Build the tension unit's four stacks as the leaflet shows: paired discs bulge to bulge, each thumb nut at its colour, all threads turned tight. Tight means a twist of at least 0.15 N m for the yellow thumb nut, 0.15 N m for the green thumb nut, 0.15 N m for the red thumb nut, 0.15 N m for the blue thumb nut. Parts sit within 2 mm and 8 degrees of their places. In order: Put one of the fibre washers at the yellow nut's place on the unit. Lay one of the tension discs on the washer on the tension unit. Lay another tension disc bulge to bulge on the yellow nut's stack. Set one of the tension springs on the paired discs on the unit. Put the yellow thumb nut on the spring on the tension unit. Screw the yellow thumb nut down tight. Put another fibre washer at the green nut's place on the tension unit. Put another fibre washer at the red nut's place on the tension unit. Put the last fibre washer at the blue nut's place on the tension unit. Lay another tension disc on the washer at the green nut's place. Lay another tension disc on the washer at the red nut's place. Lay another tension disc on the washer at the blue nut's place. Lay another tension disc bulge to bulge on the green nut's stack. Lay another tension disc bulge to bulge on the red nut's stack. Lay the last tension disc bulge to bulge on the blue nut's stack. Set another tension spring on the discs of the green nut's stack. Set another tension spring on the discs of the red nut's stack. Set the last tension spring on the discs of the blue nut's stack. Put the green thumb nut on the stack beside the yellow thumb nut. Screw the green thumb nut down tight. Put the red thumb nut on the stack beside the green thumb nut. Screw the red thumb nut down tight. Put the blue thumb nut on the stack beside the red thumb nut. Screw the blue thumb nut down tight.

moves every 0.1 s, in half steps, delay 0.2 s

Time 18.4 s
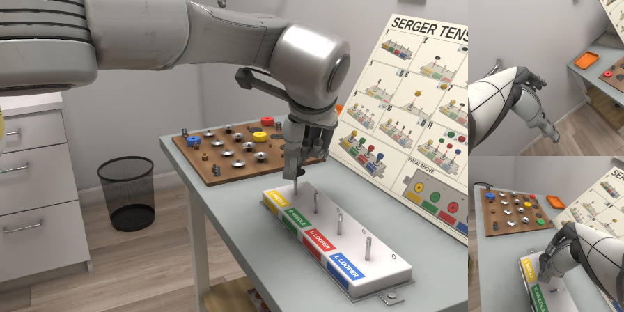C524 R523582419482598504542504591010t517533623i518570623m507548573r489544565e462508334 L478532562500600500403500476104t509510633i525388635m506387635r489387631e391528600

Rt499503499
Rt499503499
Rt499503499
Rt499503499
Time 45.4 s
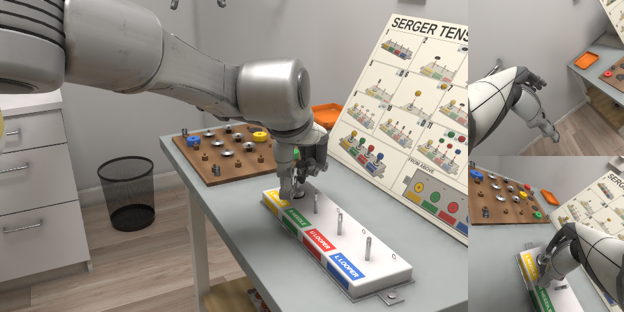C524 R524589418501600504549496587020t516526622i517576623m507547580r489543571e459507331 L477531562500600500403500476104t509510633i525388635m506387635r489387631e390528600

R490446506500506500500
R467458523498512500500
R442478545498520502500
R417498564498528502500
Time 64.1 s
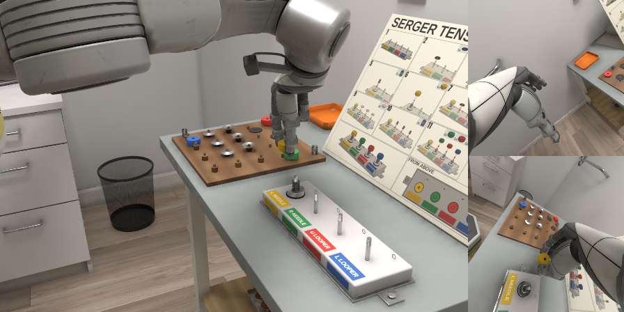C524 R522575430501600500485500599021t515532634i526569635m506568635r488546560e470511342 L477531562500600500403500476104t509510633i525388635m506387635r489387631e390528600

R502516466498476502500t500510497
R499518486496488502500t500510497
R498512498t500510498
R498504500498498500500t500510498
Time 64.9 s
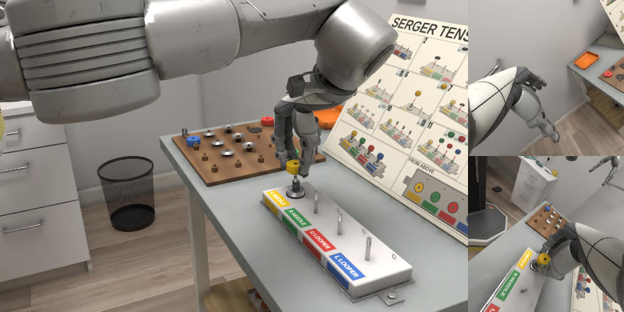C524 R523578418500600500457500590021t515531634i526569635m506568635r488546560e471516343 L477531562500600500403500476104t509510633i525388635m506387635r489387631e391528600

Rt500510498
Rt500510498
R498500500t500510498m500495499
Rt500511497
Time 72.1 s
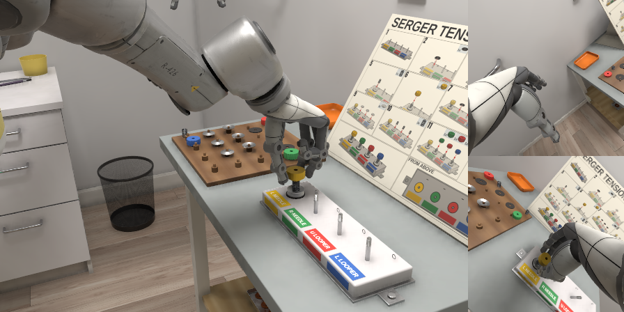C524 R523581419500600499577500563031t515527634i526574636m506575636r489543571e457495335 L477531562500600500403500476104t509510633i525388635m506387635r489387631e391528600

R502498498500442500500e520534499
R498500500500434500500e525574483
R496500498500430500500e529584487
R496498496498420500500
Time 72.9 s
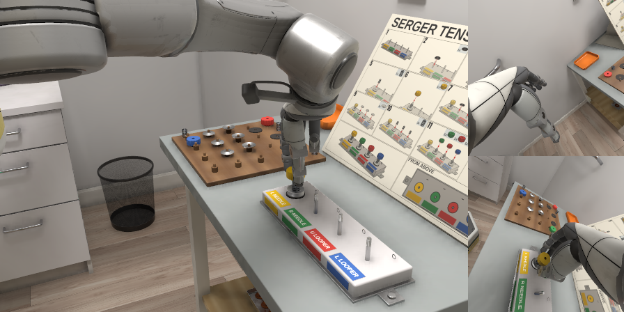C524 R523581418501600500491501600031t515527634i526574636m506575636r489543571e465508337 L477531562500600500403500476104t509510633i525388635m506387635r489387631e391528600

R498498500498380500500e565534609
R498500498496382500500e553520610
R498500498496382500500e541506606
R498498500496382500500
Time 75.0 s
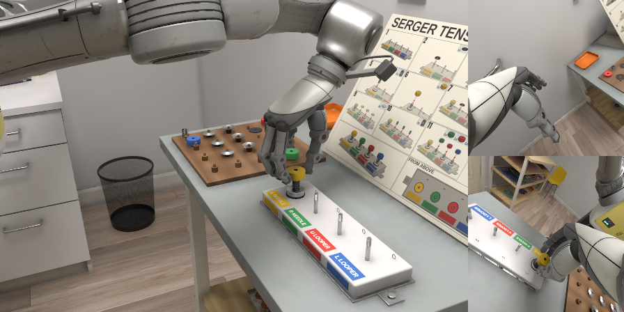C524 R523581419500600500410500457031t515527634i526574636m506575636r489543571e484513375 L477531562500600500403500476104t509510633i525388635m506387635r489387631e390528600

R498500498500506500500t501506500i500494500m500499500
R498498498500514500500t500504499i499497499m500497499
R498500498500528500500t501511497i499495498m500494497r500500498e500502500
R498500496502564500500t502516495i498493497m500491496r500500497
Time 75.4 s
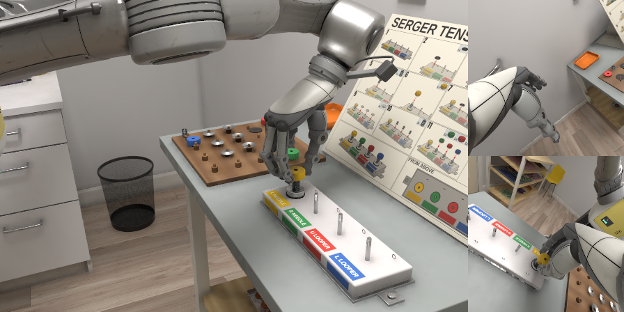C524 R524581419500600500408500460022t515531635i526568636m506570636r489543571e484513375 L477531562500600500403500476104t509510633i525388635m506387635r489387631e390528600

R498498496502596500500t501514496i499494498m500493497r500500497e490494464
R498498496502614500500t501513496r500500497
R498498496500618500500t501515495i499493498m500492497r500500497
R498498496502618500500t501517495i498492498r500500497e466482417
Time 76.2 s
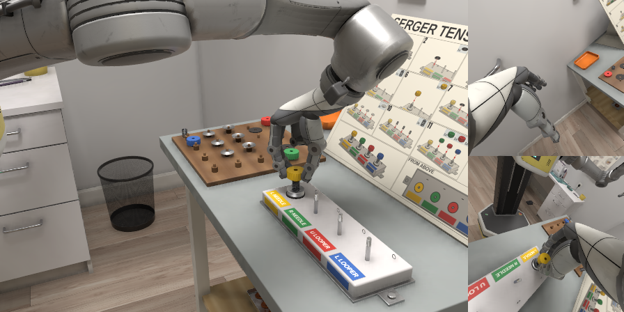C524 R523581418500600499432501573020t516533634i526568636m507570635r489544565e476508354 L477531562500600500403500476104t509510633i525388635m506387635r489387631e390528600

R498498498502612498500t501517495
R498498498502586498500t501517495r500501499e460434490
R498498498502556498500t501516495r500502499
R498498498502538498500t501517495
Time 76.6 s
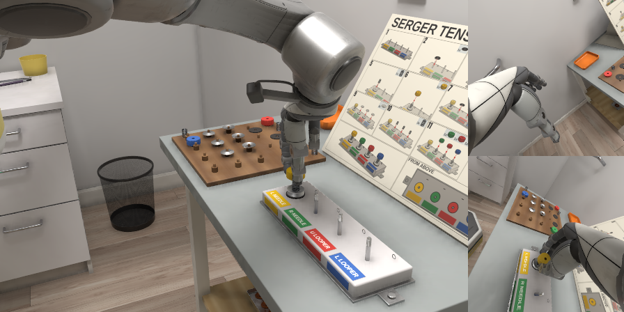C524 R523581418499600499507501600020t516533634i526568635m507570635r489545561e464497341 L477531562500600500403500476104t509510633i525388635m506387635r489387631e390528600

R500498498500534498500t501517495
R500498498500534498500t501517495
R502498496498536498500t501516495i499491497e492440552
R502498496498534500500t501517495e494462534
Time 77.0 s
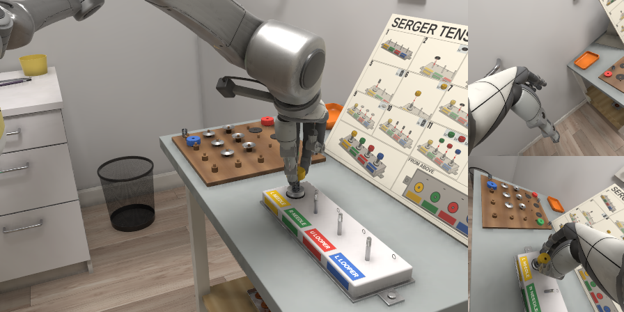C524 R523581418500600501540500592020t516533634i526568635m507570635r489547560e459486344 L477531562500600500403500476104t509510633i525388635m506387635r489387631e391528600

R500498498500528500500t501516495
R496500498500524500500t501517495
R496500498500524498500t501517495
R498498498500526498500t501517495i498492498
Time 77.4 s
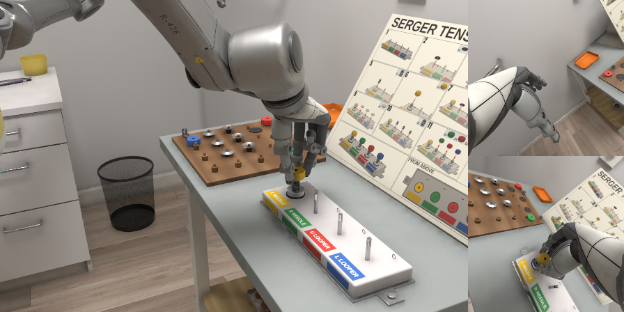C524 R523581419499600500560501580020t516532634i527568635m507569635r489547560e457477350 L477532563500600500403500476104t509510633i525388635m506387635r489387631e391528600

R498498498502524498500t501517495e504550462
R498498498502524498500t501517495
R498498498500524500500t501517495e507538480
R500498498500524500500t501517495
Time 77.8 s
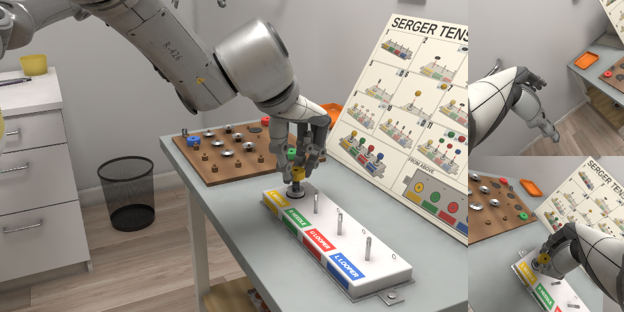C524 R523581419500600500573500568020t516533634i526568635m507570636r489547560e457487340 L477531562500600500403500476104t509510633i525388635m506387635r489387631e391528600

R500498498500526500500t501517495
R498498498500552500500t501517495
R498498498500586500500t501517495
R500498498500610500500t501517495
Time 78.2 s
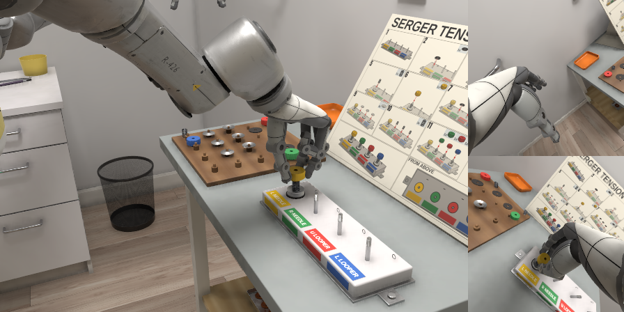C524 R523581419500600500584500554020t516533634i526568636m507570636r489547560e458493337 L477531562500600500403500476104t509510633i525388635m506387635r489387631e390528600

R500498500500616500500t501517495i498491497e554488584
R500498500498618500500t501517495
R500498500498618500500t501517495e551476616
R500498498498618500500t501518495i498492498
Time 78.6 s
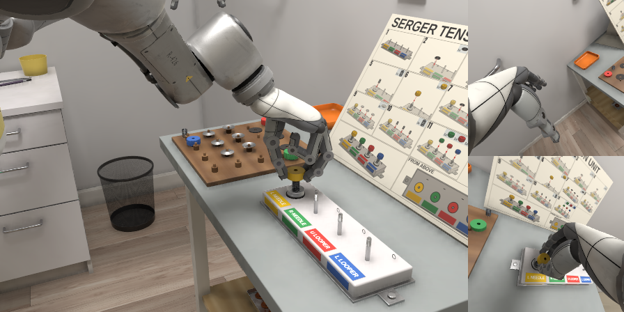C524 R523581419500600501599501488020t516532634i526567635m507569636r489547560e465493345 L477531562500600500403500476104t509510633i525388635m506387635r489387631e390528600

R500498498498618500500t501518495
R500498498498618502500t501518495i499493498m499492497e535500607
R498498498498616502500t501518495e525496603
R498498498498592502500t501519495
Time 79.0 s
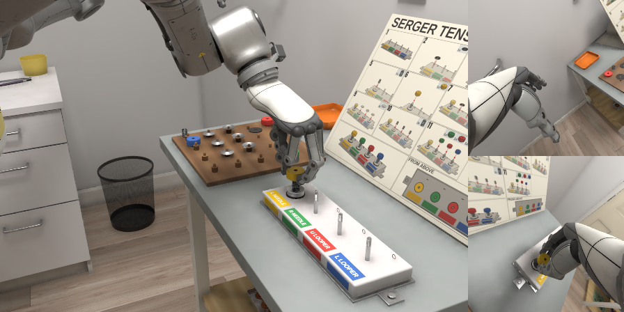C524 R524581419501600501559501419020t515532635i526567635m507569635r489547560e474491366 L477532563500600500403500476104t509510633i525388635m506387635r489387631e391528600

R498498498498556502500t501519494
R498498498500526502500t501518495
Rt501518495
Rt501518495
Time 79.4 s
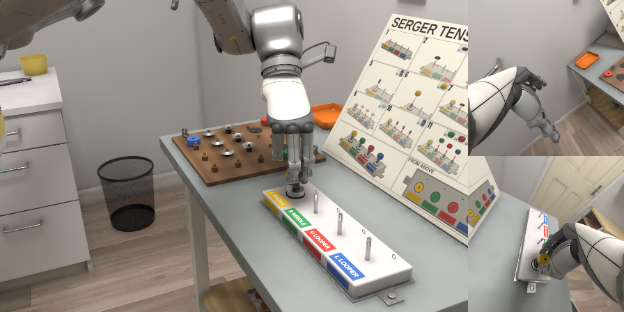C524 R523581419500600500499500400020t515532634i526567635m506569635r489547560e477491380 L477532563500600500403500476104t509510633i525388635m506387635r489387631e391528600

Rt501518495
Rt501516495i498493498m500492497
R498498498500496500500t500507498i499497499m500496499
R498498498500492500500t500499500i501500500m500499500
R498498498500480498500i500501500m500501500
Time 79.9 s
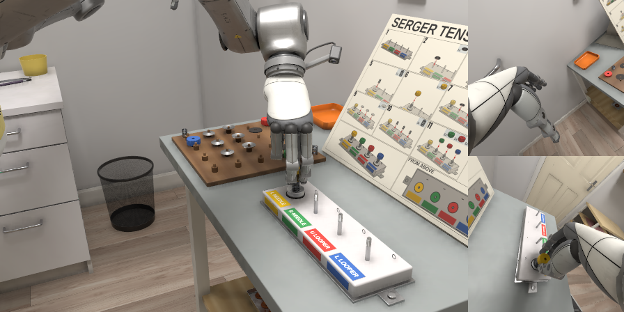C524 R523581419500600500495500400020t516532634i526567636m506569636r489547560e478491381 L477532562500600500403500476104t509510633i525388635m506387635r489387631e390528600

R498498498500464498500
R498498498502436500500t500499500i500501500m500501500e489490466
R498498496502406500500t500498500i500502500m500502500
R498498496500388500500t499495500i500506500m500505500r500499502
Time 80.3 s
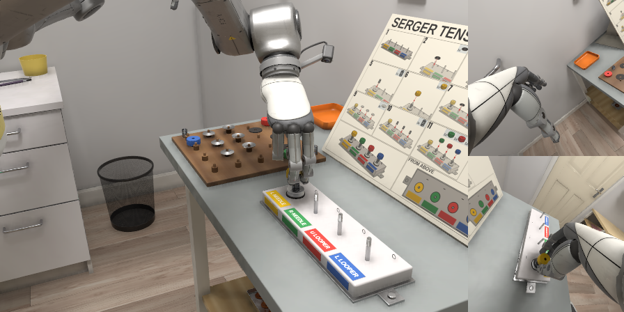C524 R524581419500600500509500400023t515530635i527569636m506571636r489547560e477490379 L477532563500600500403500476104t509510633i525388635m506387635r489387631e390528600

R496500496500382500500t499496499m500503499r500498505e470502403
R496500496502382500500t500499500i499503500r500499506
R496498498502382500500t500501500r500499506e457518388
R498498496502382498500r500499505
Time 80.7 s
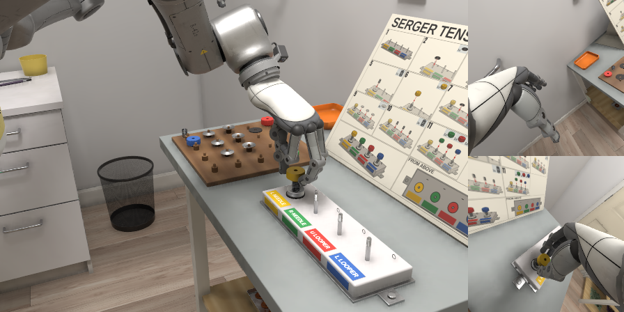C524 R523581419499600499573500431032t515526634i527574636m506575636r489546562e472489364 L477531562500600500403500476104t509510633i525388635m506387635r489387631e390528600

R498498496504382498500r500498504e450524402
R498500496504384500500r500499503
R498498496502384500500e463516444
R500498496502400500500r500500501
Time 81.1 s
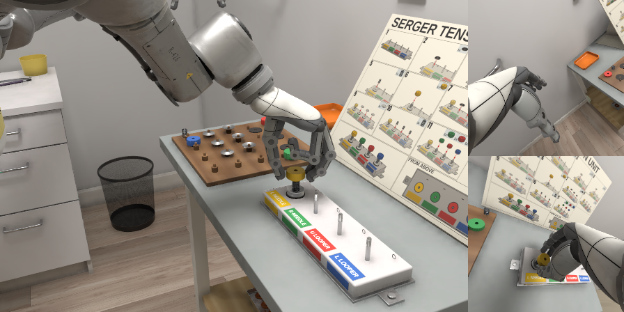C524 R523581419500600499600500497031t515527634i526575636m506574635r489544569e463493343 L477531562500600500403500476104t509510633i525388635m506387635r489387631e390528600

R500496498504422500500
R502494498504440500500e501468522
R502496498502448498500e509490518
R502498500500444498500e516532497
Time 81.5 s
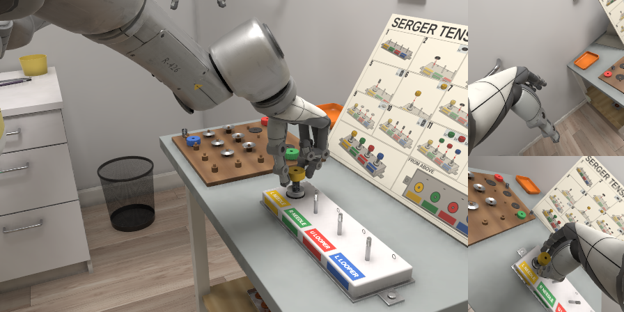C524 R523582418499600499571501570031t515527634i526575636m506574635r489544571e457492337 L477531562500600500403500476104t509510633i525388635m506387635r489387631e391528600

R498500500498434500500e525572483
R496498498500426502500
R496498496500420502500
R496498500500404502500
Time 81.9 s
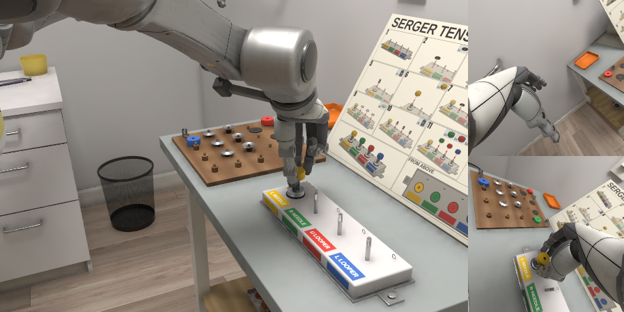C524 R524581418501600499538500592031t515527634i526575636m506574635r489544571e459496336 L477531562500600500403500476104t509510633i525388635m506387635r489387631e391528600

R498498502500388500500e565560561
R498500502500382502500
R498500500498380502500e568542599
R498500498498380502500
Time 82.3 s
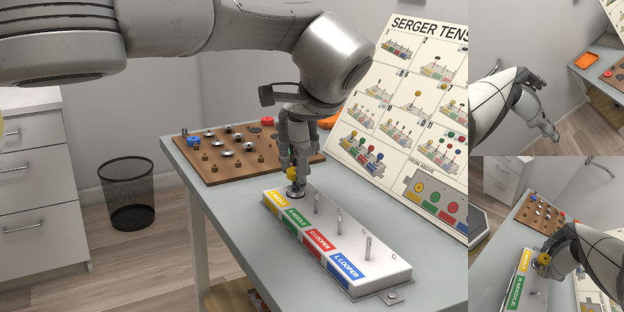C524 R523581418501600500484500599031t515527634i526575636m506574635r489544571e468509341 L477531562500600500403500476104t509510633i525388635m506387635r489387631e390528600

R498498500498382500500e553524608
R498500500496382498500e543510606
R498498500496382498500
R498498498494382498500e522490585
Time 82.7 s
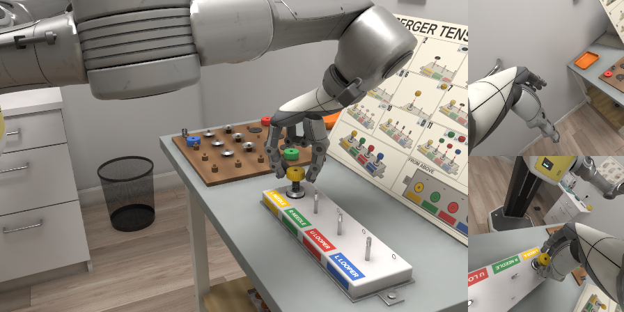C524 R524581418500600502411499546031t515527634i526575636m506574635r489544571e480516359 L477532562500600500403500476104t509510633i525388635m506387635r489387631e390528600

R500498498494394498500e509464574
R500496498496434498500
hold
hold
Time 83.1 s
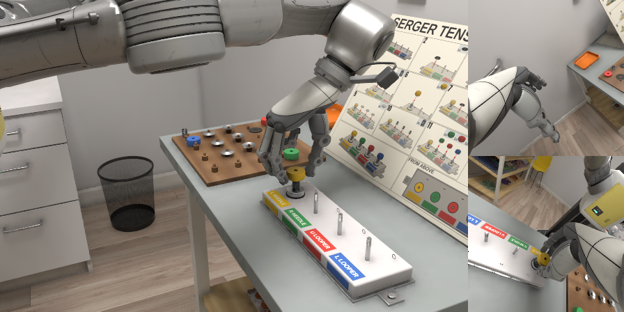C524 R524582419500600502403500475031t515527634i526575636m506574635r489544571e484513374 L477532562500600500403500476104t509510633i525388635m506387635r489387631e390528600

hold
R498498496498500500500
hold
R498498498
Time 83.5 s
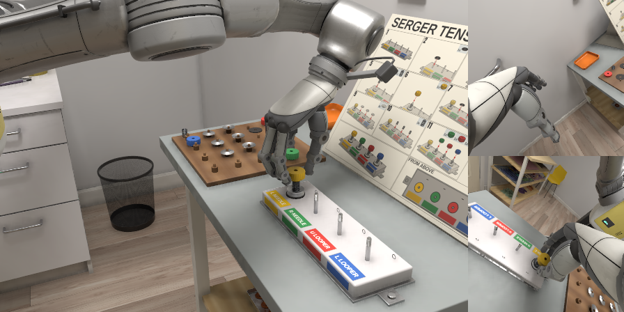C524 R524581419500600501409500458031t515527634i526575636m506574635r489544571e484512376 L477531562500600500403500476104t509510633i525388635m506387635r489387631e390528600

Rt501503500i500496500m500498501
Rt501506500i500494500m500496501
R498498498500502500500i500494500m500495500
R498498498500504500500t501505500i500493500m500494500
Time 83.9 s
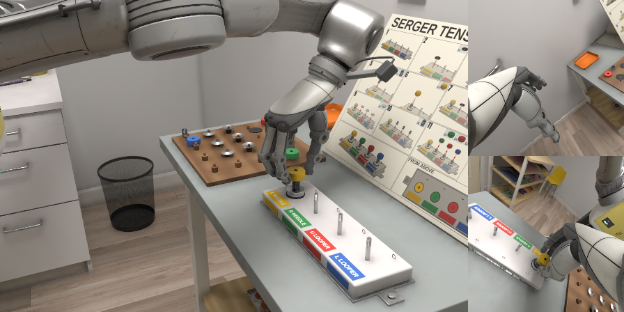C524 R524581419500600500409500457030t515528634i526574636m506574635r489544571e484512376 L477531562500600500403500476104t509510633i525388635m506387635r489387631e390528600

R498498498500508500500t500500499i500499499m500494499
R498500498500516500500t500504499i499496499m500498499
R498500498500536498500t501511497i499494498m500497498r500500498e500500498
R500498498500570498500t502516496i499492498m500495497r500500497
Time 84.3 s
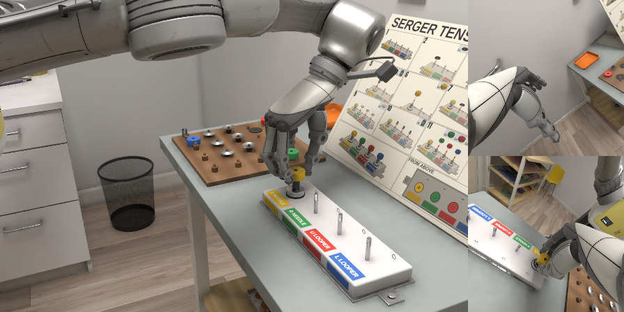C524 R524581419500600500408500460022t515530635i526569636m506569636r489544571e484512376 L477531562500600500403500476104t509510633i525388635m506387635r489387631e390528600

R498498496500600500500t501515496r500500497e490498460
R498498496502614500500t501515496i498491498m500494498r500500497e483492441
R498498496502618500500t502517495i498490497m500493497r500500497
R498498496502620500500t502518495r500500497e462482412
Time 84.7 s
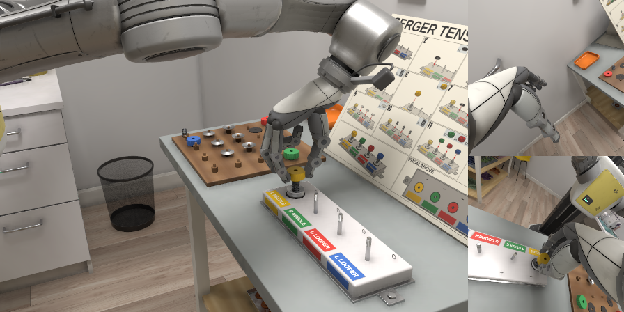C524 R524581419500600499400500503020t515532634i526569636m507569635r489544568e483511371 L477532563500600500403500476104t509510633i525388635m506387635r489387631e390528600

R498498496502620500500t502518494r500501497e454486402
R498498496502618500500t502518495r500501497
R496498496504618500500t502518495r500501497e440468415
R496498496502618498500t501517495i498489497r500501497
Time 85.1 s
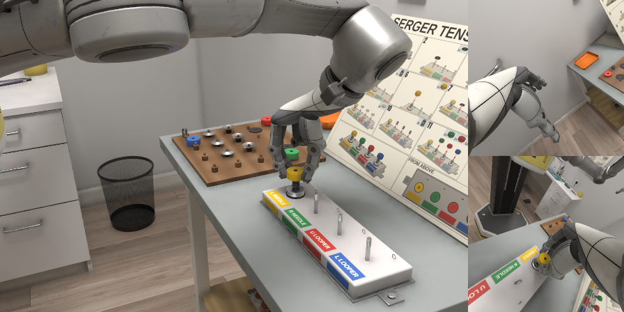C524 R524581419500600499435501576020t516532634i526569636m507568635r489544565e475507354 L477531562500600500403500476104t509510633i525388635m506387635r489387631e390528600

R496498498502610498500t501517495e444430464
R496498498502586498500t501517495r500501499
R498498500502562498500t501517495
R498500500502548498500t501517495
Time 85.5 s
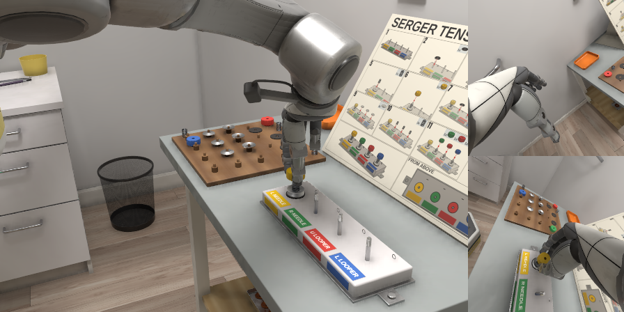C524 R523581418499600499511501599020t516533634i526569636m507569635r489545561e463497341 L477531562500600500403500476104t509510633i525388635m506387635r489387631e390528600

R498500500500546498500t501517495e488428549
R500498498500544498500t501517495e491424562
R498498498500536500500t501517495
R494500500500528500500t501517495
